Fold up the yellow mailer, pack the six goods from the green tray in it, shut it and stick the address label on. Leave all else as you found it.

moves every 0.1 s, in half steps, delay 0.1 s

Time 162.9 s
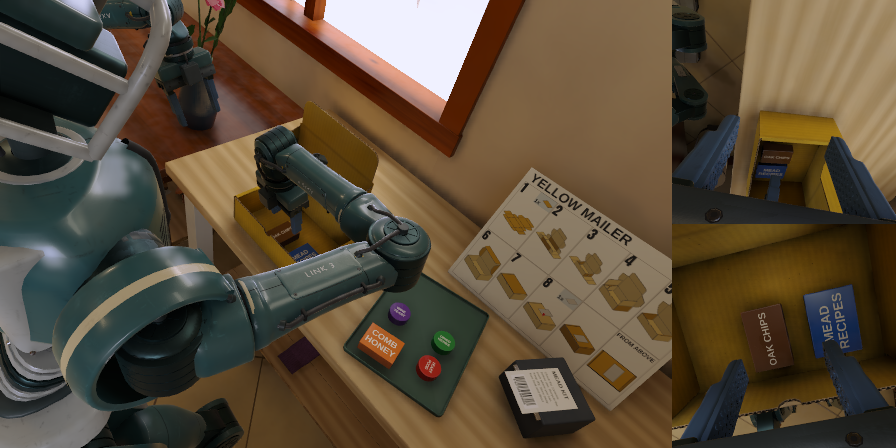C546 R505671409516598514566500425065e541611341 L450644452530595491574483566070e362612459

R595498392
R595502392498500500508
R592502391
R589504387498496500507
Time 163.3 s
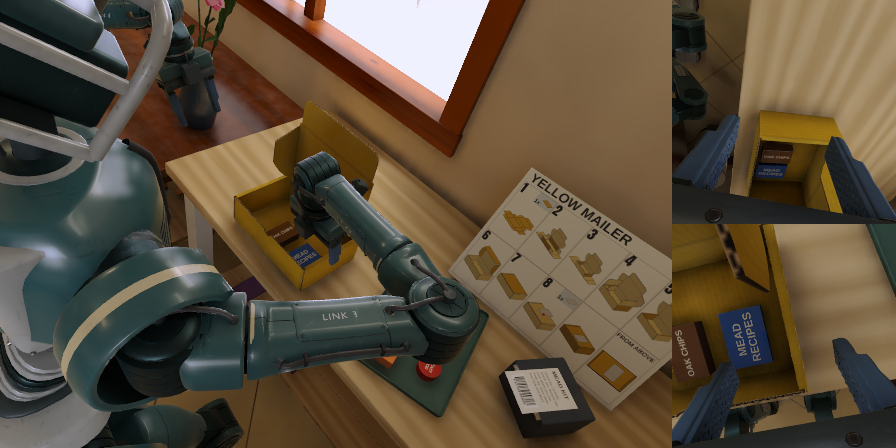C546 R524668387516598515566500425080e550610313 L450644452530595491574483566070e362612459

R583510385498486500500
R576516382498476502506
R575532389498470502500
R578546400500468500500
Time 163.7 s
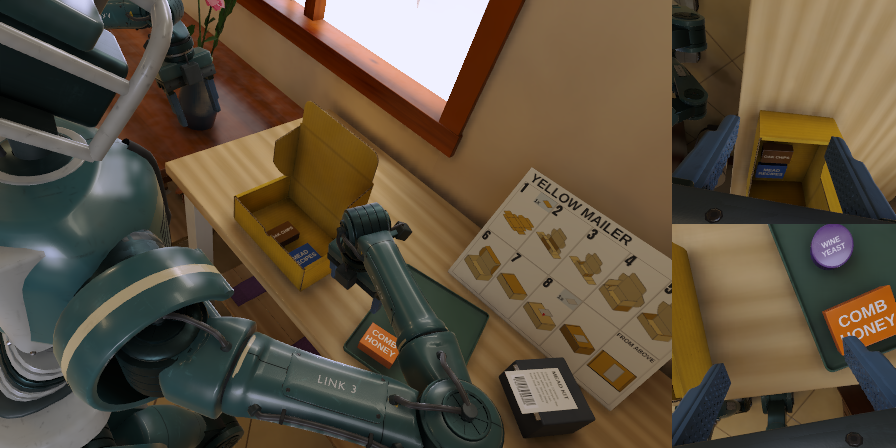C546 R541670363514598516573500432093e547612281 L450644452530595491574483566070e362612459

R560540431500478498500
R530520469500490498500
R507504494
R500500500498498500500
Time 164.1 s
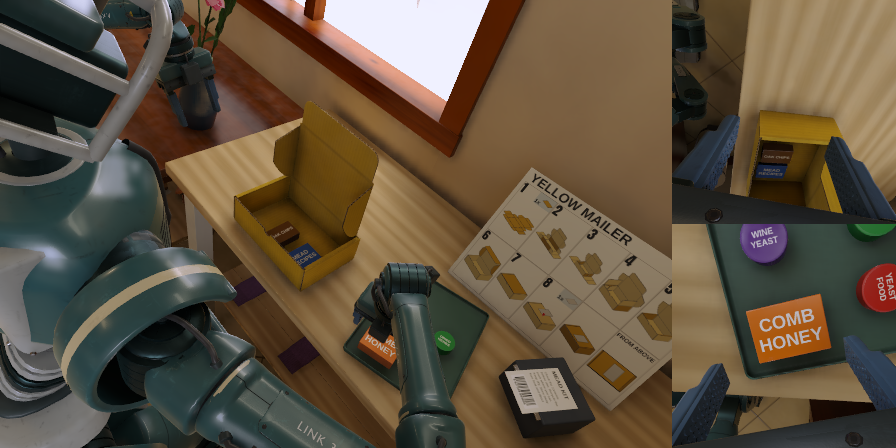C546 R553677348512598518583500444093e539614264 L450644452530595491574483566070e362612459

hold
hold
R512528509500502500500
R522556517
